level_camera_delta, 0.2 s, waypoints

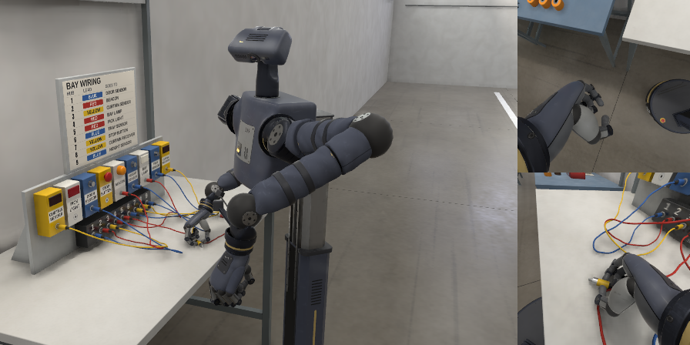R -203 806 1726, 22 88 -42, -89 0 -46, 2, tips 19 33 106, 18 57 108, 7 44 66, -10 41 59, -21 40 53. L -32 593 1018, 38 84 38, 74 -53 42, 10, tips 17 -29 107, 17 -65 108, 7 -43 74, -10 -40 66, -21 -39 59. Base. Camera 803, 1 29 96, 100 -2 0

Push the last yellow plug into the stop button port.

R500501500500500500498t501520488i504480486m500501498r500501499l500501499 L499500500500500500501t500501499i500500500m500499500r500500500l500500500 B500500500
